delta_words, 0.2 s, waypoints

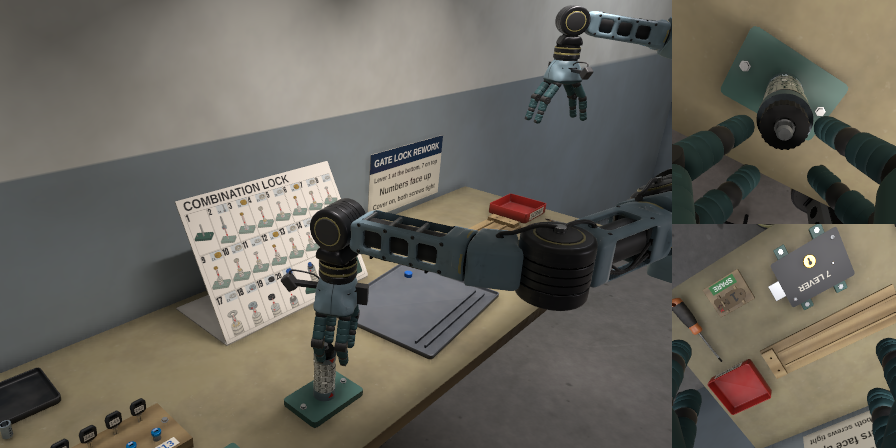R 552 281 1377, 0 100 0, -95 0 -30, 112, tips 19 -66 131, 19 66 131, -19 66 131, -19 -66 131. L 11 548 767, 0 100 0, 23 0 97, 36, tips 18 26 131, 19 -26 131, -19 -24 130, -19 24 130. Base. Camera 660, 1 39 92, 100 -2 0

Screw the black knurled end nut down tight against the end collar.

R right 0 tipaway 0 L left 1 away 13 ccw 41 close 1t500500500m500498500r500501500
